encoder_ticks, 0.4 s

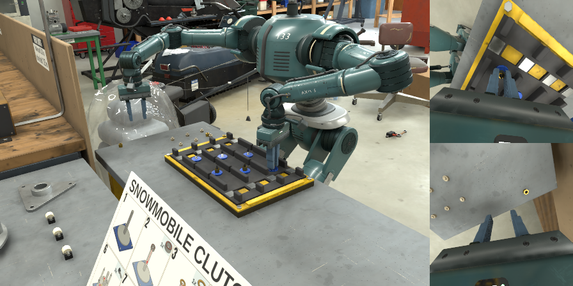R joints 94 43 -100 81 94 -84 -39, 538 -261 102, 0 0 -100, 97 -24 0, 39. L joints 102 67 -119 131 82 -73 -6, 330 259 49, 0 0 -100, 94 34 0, 12. Torso joints 311. Base. Camera 1019 1070 585, -48 -78 -40, -84 54 -5
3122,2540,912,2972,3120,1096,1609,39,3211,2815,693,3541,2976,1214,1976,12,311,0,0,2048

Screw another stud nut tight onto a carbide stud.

3123,2541,912,2972,3120,1096,1608,39,3232,2810,672,3542,2983,1220,1380,6,310,0,0,2048
